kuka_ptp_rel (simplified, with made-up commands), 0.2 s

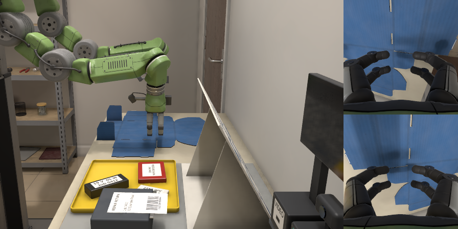R joints 2 8 30 60 57 -124 -47, 545 -154 56, -1 25 -97, 0 97 25, 43, tips 18 -30 130, 18 29 130, -18 29 130, -18 -30 131. L joints 2 9 30 61 58 -124 -47, 545 153 55, -1 -25 -97, -1 97 -25, 44, tips 18 30 130, 18 -30 131, -18 -30 131, -18 30 131. Torso joints 778. Base. Camera 574 -1304 456, 2 96 -29, 100 -2 1

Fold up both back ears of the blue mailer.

R: PTP_REL {A1 -0.57, A2 8.01, A3 -7.78, A4 -6.60, A5 -8.65, A6 9.20, A7 -6.13}
R: GRIP(43.2)
L: PTP_REL {A1 -0.84, A2 7.53, A3 -7.41, A4 -6.13, A5 -9.20, A6 8.95, A7 -5.83}
L: GRIP(44.1)
